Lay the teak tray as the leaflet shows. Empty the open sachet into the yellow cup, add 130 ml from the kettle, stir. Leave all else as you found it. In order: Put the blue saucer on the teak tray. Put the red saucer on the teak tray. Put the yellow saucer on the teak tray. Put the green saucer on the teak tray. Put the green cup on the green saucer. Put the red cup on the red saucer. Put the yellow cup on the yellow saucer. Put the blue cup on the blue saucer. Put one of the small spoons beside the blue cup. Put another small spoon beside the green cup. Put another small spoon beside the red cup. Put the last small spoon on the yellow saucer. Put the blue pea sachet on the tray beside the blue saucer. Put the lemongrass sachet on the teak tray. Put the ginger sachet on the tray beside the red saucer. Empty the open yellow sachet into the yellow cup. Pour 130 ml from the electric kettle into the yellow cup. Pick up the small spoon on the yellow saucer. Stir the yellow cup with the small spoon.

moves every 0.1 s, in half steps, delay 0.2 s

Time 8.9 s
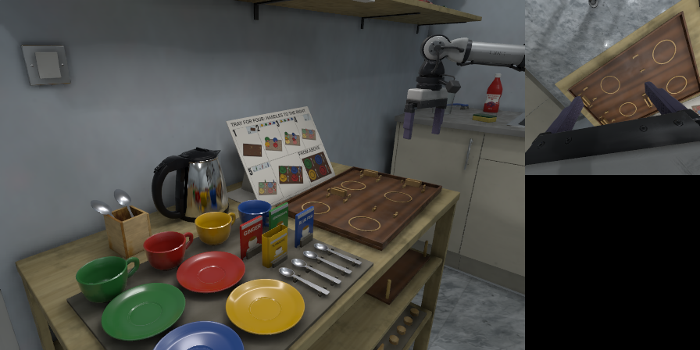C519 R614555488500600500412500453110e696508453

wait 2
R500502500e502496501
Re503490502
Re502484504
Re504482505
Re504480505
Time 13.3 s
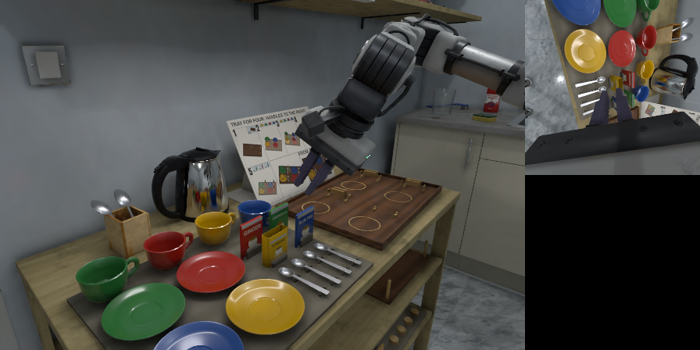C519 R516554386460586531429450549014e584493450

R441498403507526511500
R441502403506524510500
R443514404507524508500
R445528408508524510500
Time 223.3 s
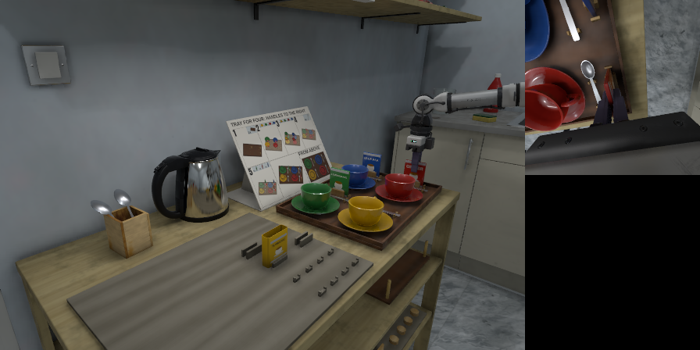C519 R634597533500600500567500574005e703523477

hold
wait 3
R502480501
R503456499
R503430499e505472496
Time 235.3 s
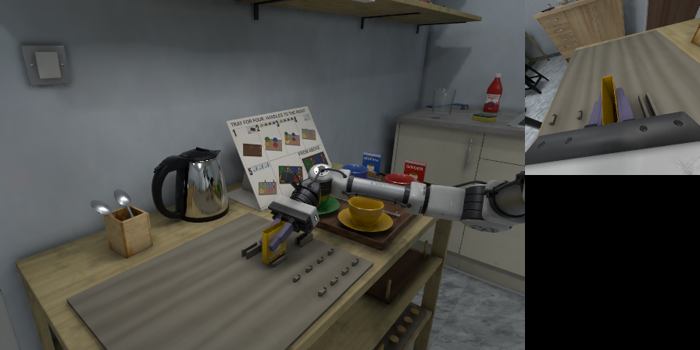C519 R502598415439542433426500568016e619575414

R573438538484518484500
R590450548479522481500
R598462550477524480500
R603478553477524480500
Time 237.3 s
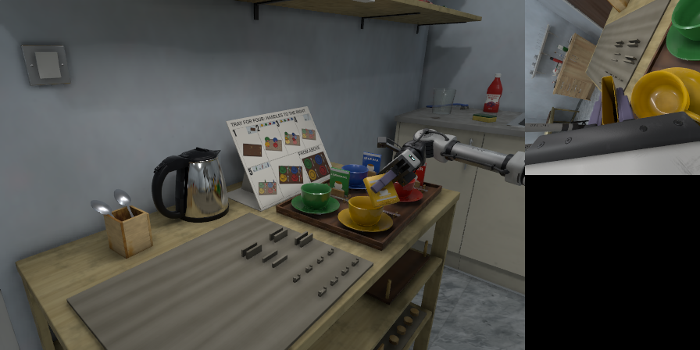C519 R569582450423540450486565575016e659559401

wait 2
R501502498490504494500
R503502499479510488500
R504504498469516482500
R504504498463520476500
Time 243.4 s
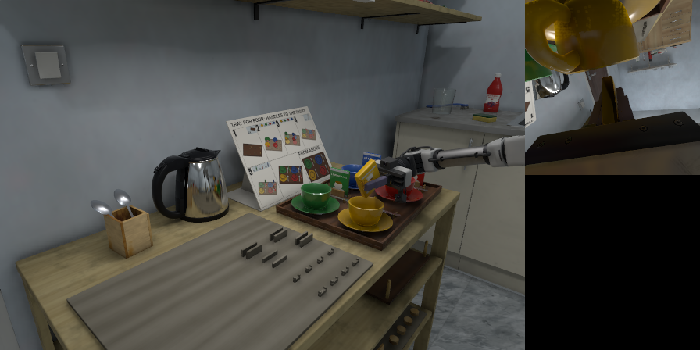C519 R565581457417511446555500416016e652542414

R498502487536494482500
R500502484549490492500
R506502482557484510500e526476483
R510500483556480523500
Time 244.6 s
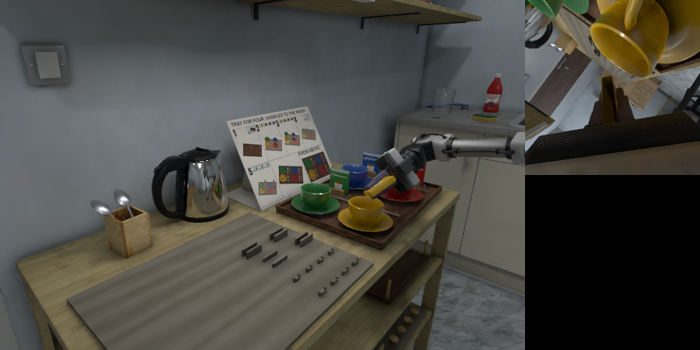C519 R569583450422536449556576468016e662543405

R505498496554474534500
R504496498554476534500
R502492501553474533500
R498490503553474533500
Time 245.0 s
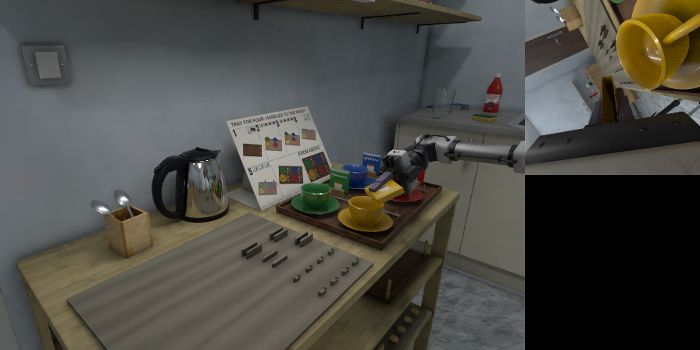C519 R570583449423538449539592510016e663549402

R494488506553474533500e488518500
R492490507553474533500e487516502
R484490504554472531500
R470494496552472530500
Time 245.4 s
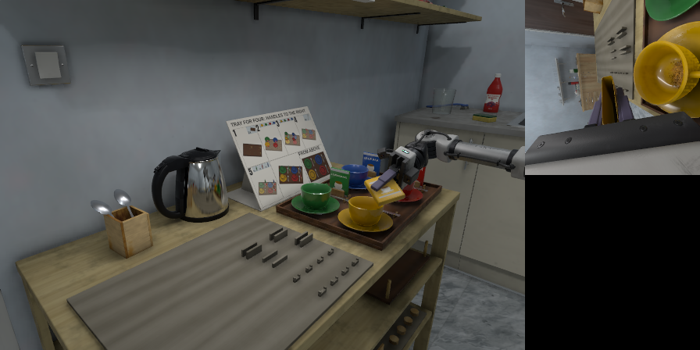C519 R570581449423539450512587549016e662555401

R445494479544472528500
R420496463537472524500
R403496448532474521500
R398496445528474519500
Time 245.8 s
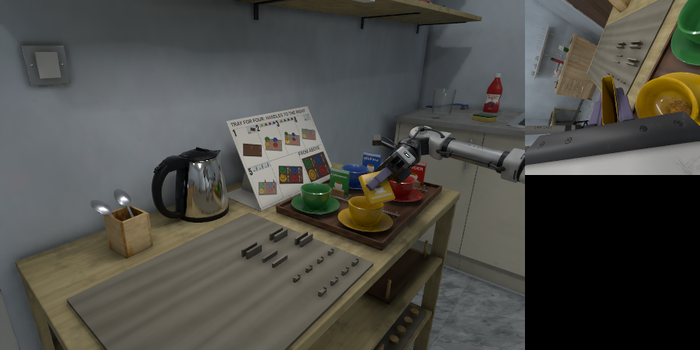C519 R564580448424540449483564575016e658559403

R398498445527474518500
R398498445524474519500
R397502442523476520500
R397504442523476520500
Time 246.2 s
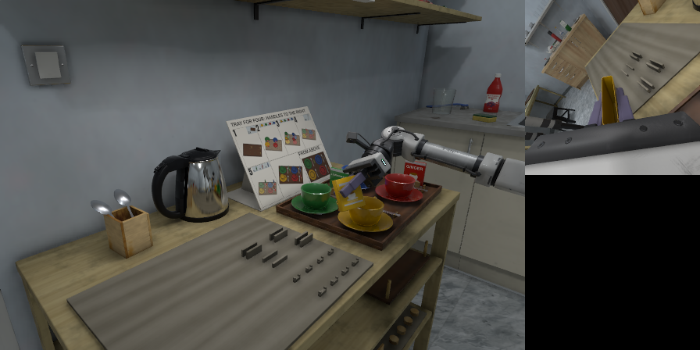C519 R544579438429542443460543581016e649563407

R398512445525476521500
R401520447524476523500
R405534449520476521500
R412542453518478520500
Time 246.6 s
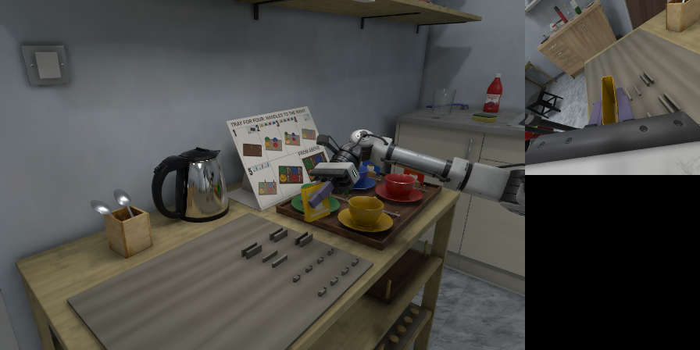C519 R523580426434542438441522578016e636567413

R431548464514484515500
R454548475510490511500
R478544487506496506500
R491538495503498502500
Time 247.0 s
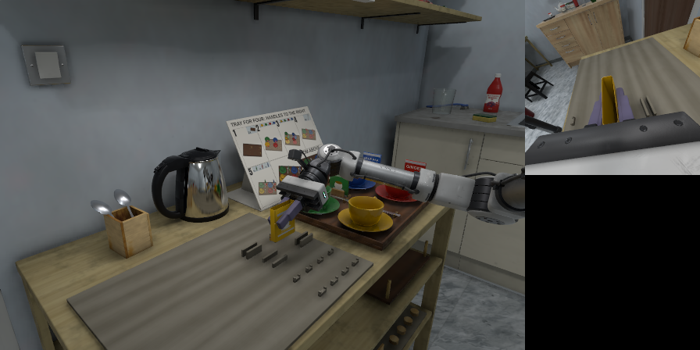C519 R505588416438542433428504569016e622573415

R497524501
hold
R500502500
hold
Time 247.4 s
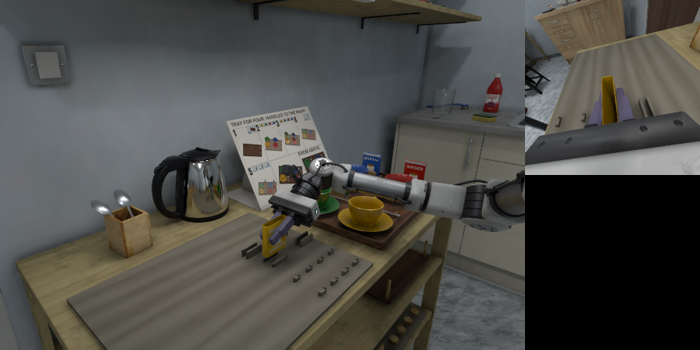C519 R502596415439542433426500567016e619576414

hold
hold
hold
R502498501
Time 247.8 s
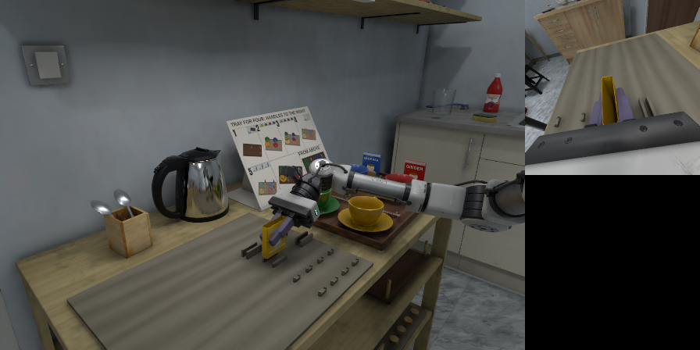C519 R502596414439542433426500568016e619576414

hold
hold
hold
R500502500
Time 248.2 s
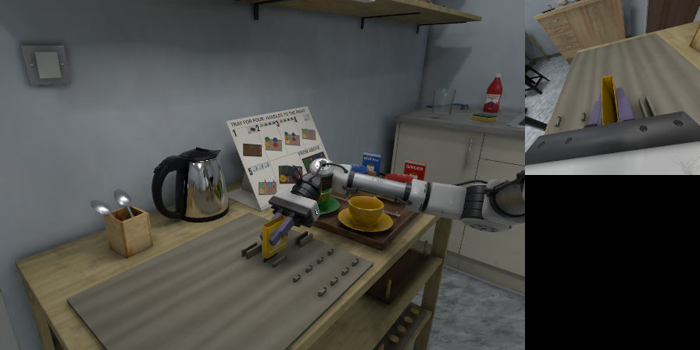C519 R502596415439542433426500568016e619576414

R500506500
R500510500
R499510502
R499510502
R500510500
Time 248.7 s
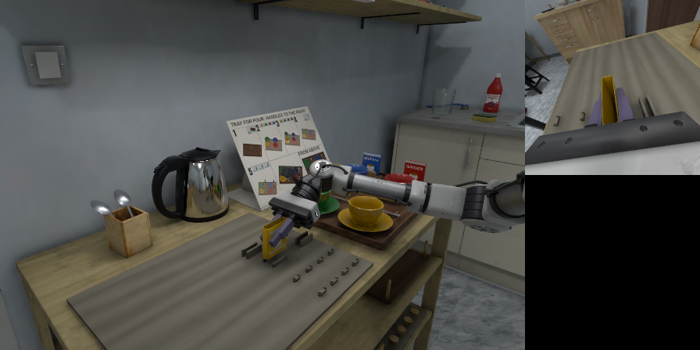C519 R502597415439542433426500568016e619576413

R501512498
R500510500
R500510500
R498510499
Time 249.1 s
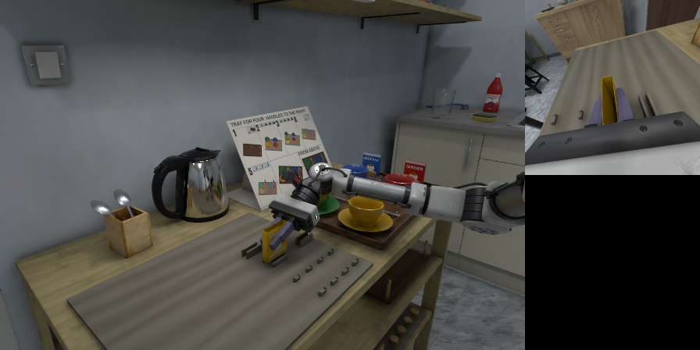C519 R502599415439542433426500568016e619577413

R498512499
R500510500
R500508500
hold
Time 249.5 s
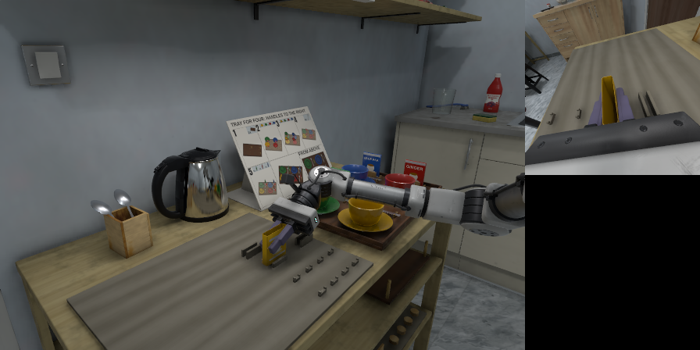C519 R502601415439542433426500568016e618578413

hold
hold
R500500500500500500530
hold
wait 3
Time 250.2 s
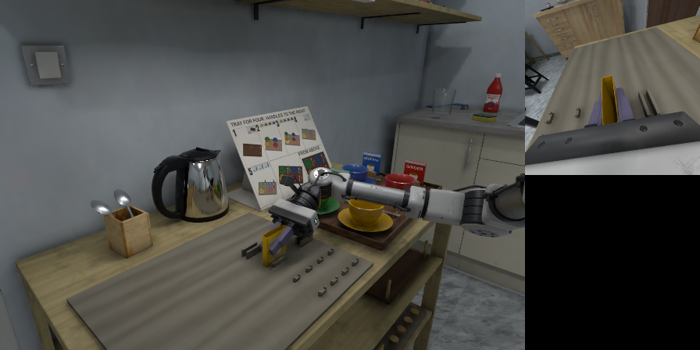C519 R502602415439542433426500568016e618578412

hold
hold
hold
hold
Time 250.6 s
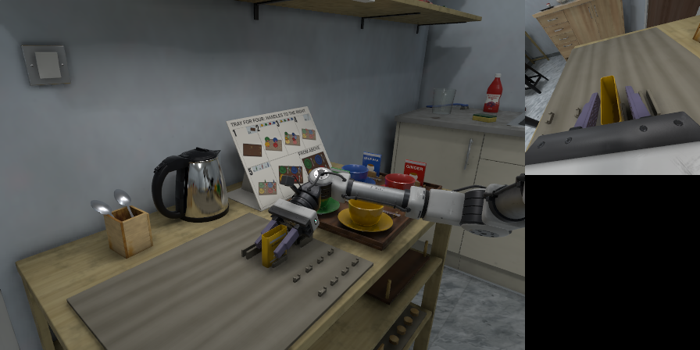C519 R502602415439542433426500568046e618578412

hold
R501500503500500500496
hold
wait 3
R500500500500500500496
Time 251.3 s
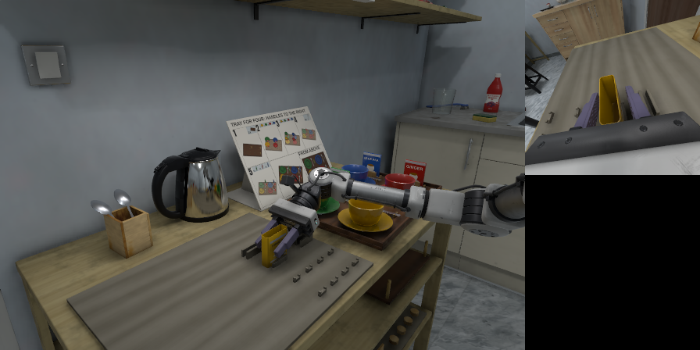C519 R502602415439542433426500568046e618578412

hold
R500500500500500500496
hold
R500500500500500500496
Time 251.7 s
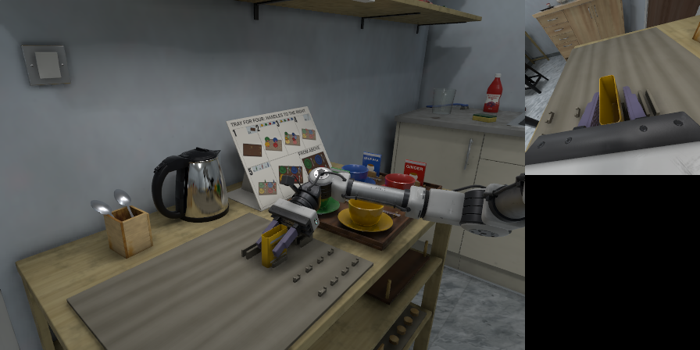C519 R502602415439542433426500568038e618578412

hold
R500500500500500500496
hold
R498500499500500500496
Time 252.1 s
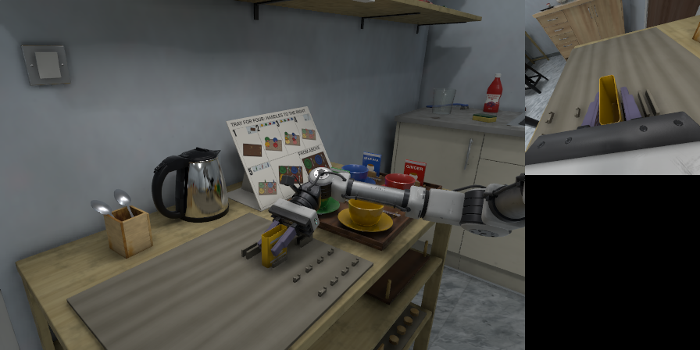C519 R502602415439542433426500568030e618578412

hold
R500500500500500500496
hold
R500500500500500500496
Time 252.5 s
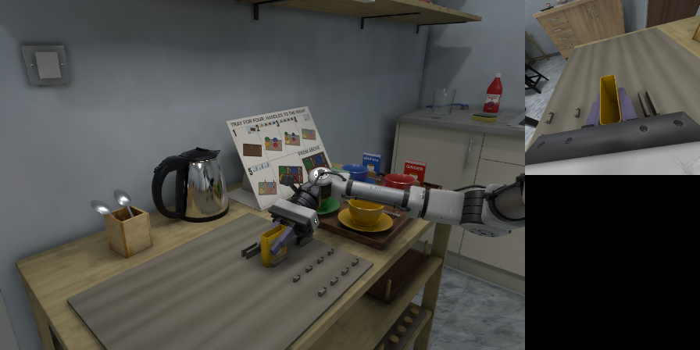C519 R502602415439542433426500568022e618578412

hold
R500500500500500500496
hold
hold
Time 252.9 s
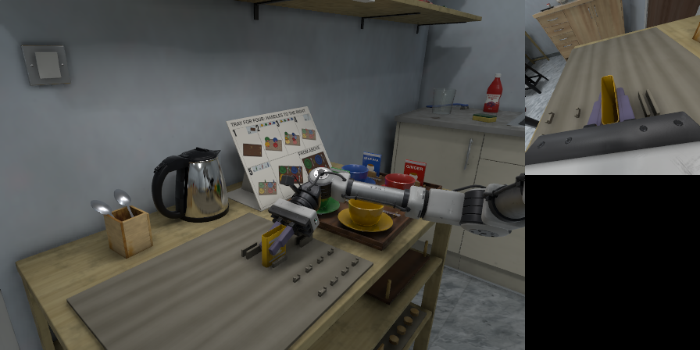C519 R502602415439542433426500568017e618578412

hold
hold
hold
hold
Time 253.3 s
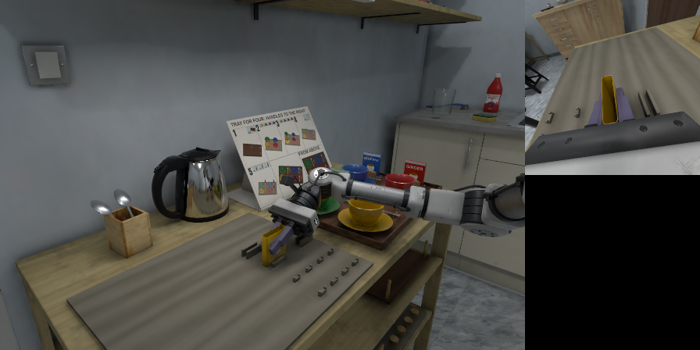C519 R502602415439542433426500568016e618578412

R501480498
R503460499
R511440504499502497500
R523432511494506494500
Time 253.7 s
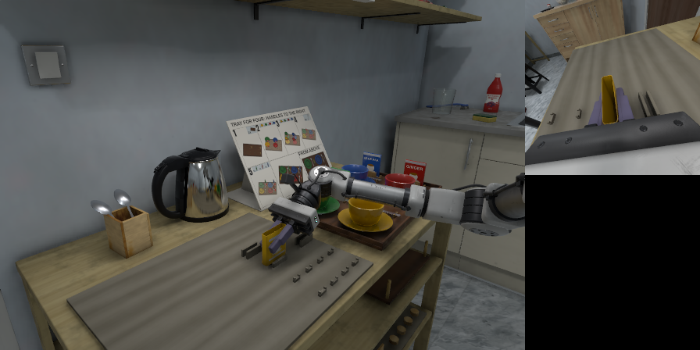C519 R502599415439542433426500568016e618578413

R551432528488514488500
R575438539484518484500
R592450549481522482500e577466492
R597462552479524481500
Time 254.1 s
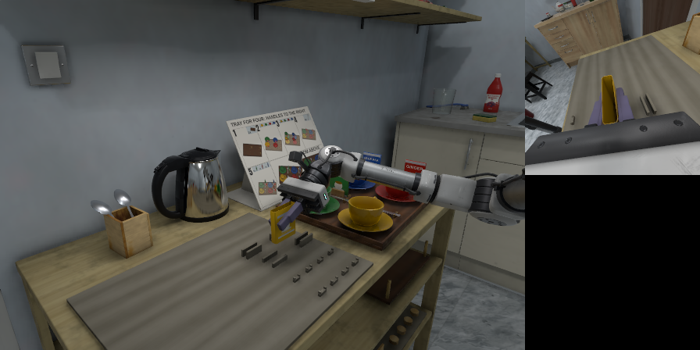C519 R509587419437542435431508572016e624573415

R600478554475524479500
R602488555475524479500
R604496556474524480500
R603502558474526480500
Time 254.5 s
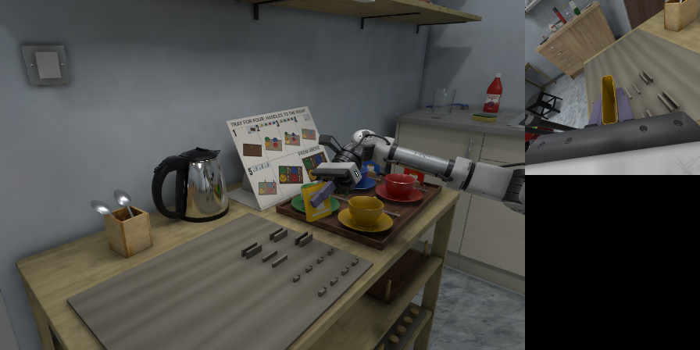C519 R529579429432542440447529580016e639566412

R604506556474526480500
R602508555474524480500
R598508555475524483500
R587510549476522486500
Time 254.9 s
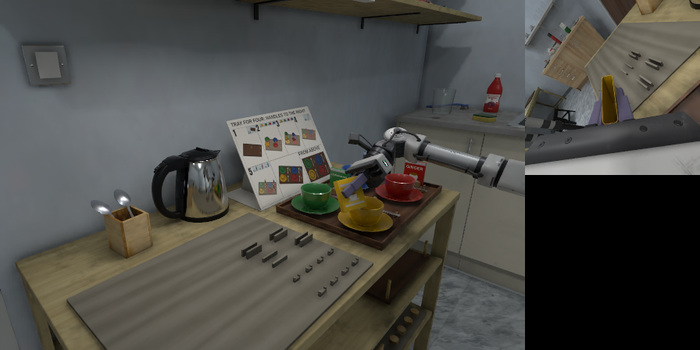C519 R550580441427541445467549581016e651563406

R568510538481516489500
R548506526486510492500
R522504513
hold
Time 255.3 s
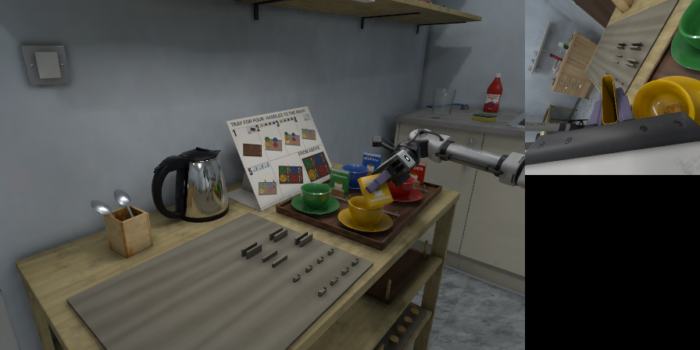C519 R567582450424540449483563575016e657560402

hold
R500500500
hold
hold
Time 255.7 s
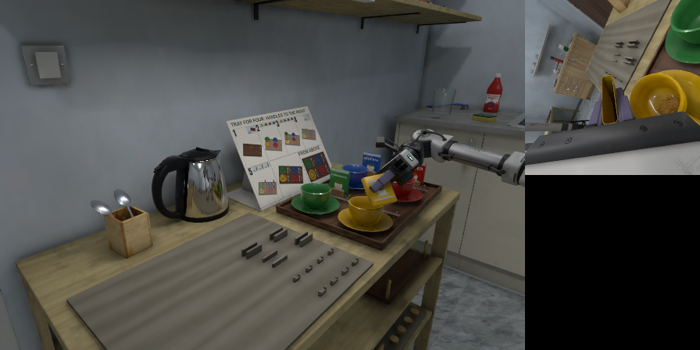C519 R568582451423540449485565574016e658560402

hold
R501500498491506492500
R503502495479512485500
R506504494469516482500
R507504492464518479500
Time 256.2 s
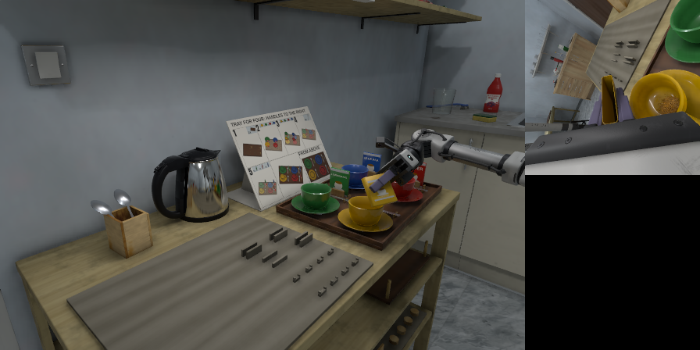C519 R569582451423540450487567573016e658559402

R507506492460520474500
R504506493460522474500
R505508496459522476500
R504508498459520476500
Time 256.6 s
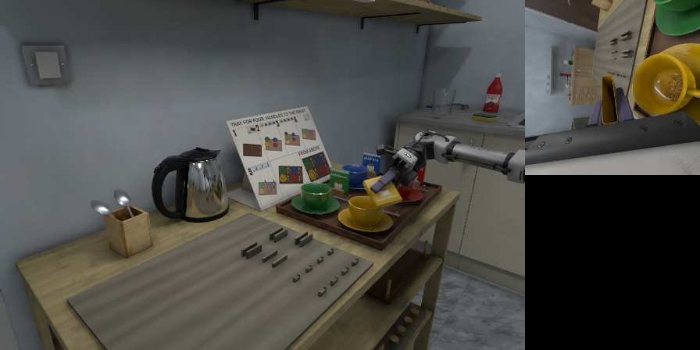C519 R570583449423539449506583555016e661556401

R502510497460518477500e506476506
R501506498463518476500e506474506
R500504500466516478500
R499504502468516479500
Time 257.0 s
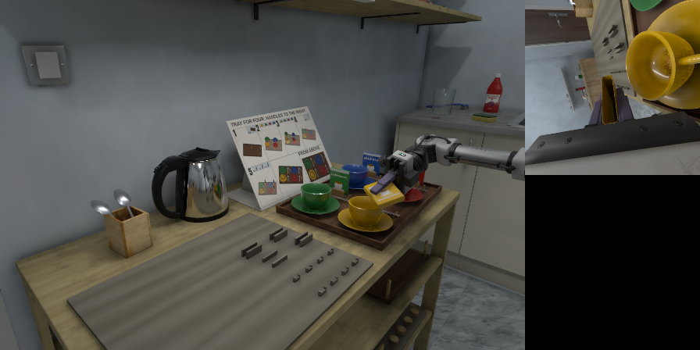C519 R570585449423538449528592527016e662553401

R496504502469516482500
R496502502469514482500
R496498502469514482500
R494498503468514479500
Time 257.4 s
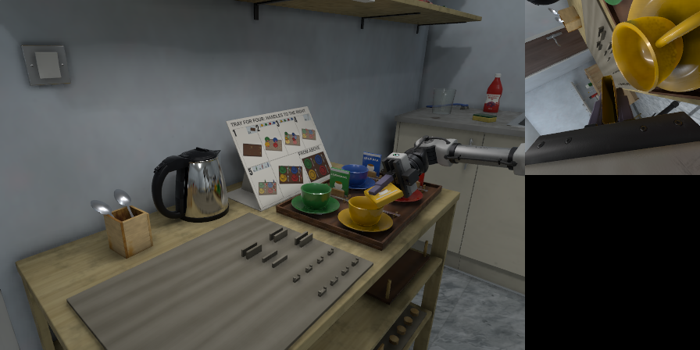C519 R570586449422538450543590501016e663549402

R494498503468516479500
R494496506469514482500
R494496506469514482500
R493496508469514482500
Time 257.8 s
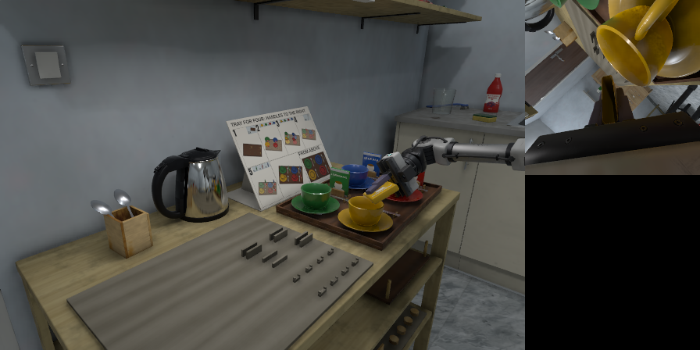C519 R569585449422537449554581477016e662545405

R493496508468514479500
R493496508468514479500
R492494509468514479500
R492496509469514482500
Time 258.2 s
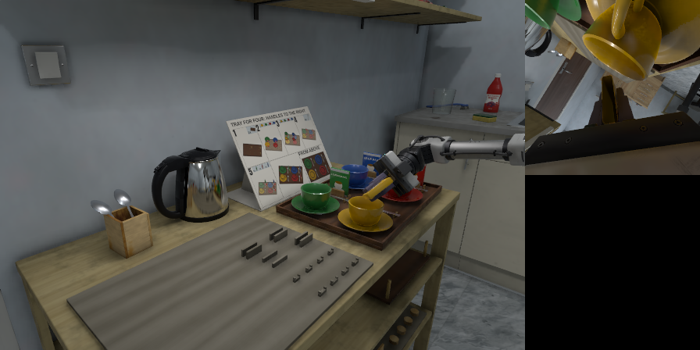C519 R568585451422536449560566454016e661542407

R492498509469514482500
R492498509469514482500
R492498509468514479500
R492498509468514479500
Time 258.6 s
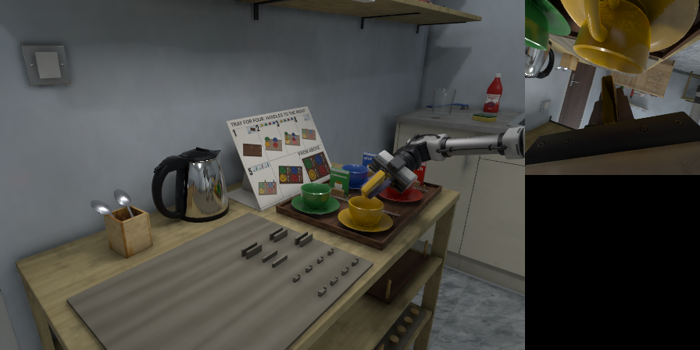C519 R566584453422535449562545436016e659538410

R494500510467514481500
R494500510468514484500
R496498511468512491500
R498494511470508499500
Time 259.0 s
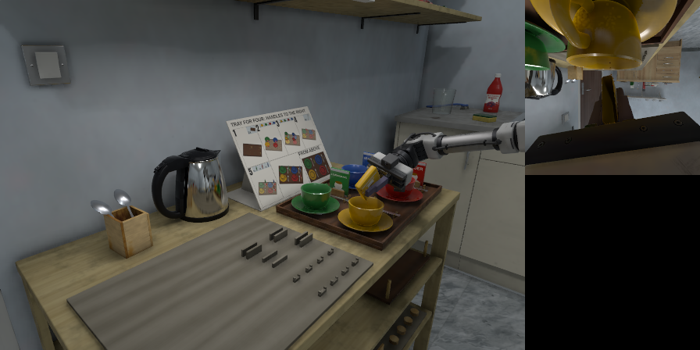C519 R565584455422535448560520422016e656534412

R500494507473504510500
R501490505479502516500
R505492503484502519500
R507490504487500518500
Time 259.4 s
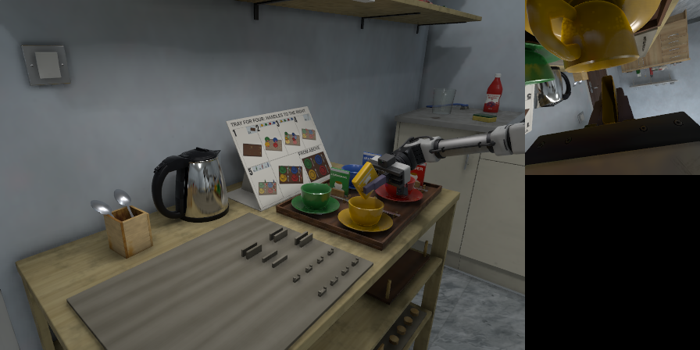C519 R565582457419525447555501417016e653537414

R503496502493500512500
R500496500497500505500
R500492500
R500486500
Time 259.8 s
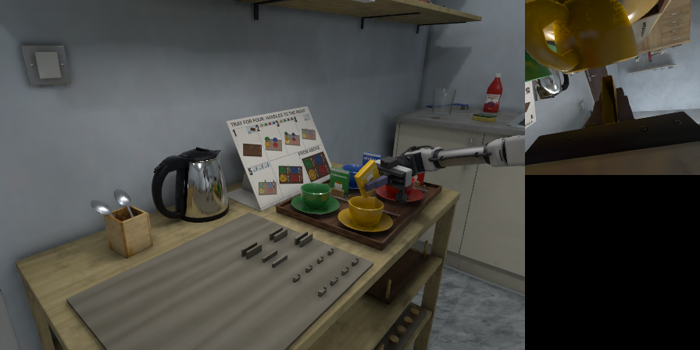C519 R565581457417511446555500416016e652543414

R500482500
R500484500
R500502500
R500522500
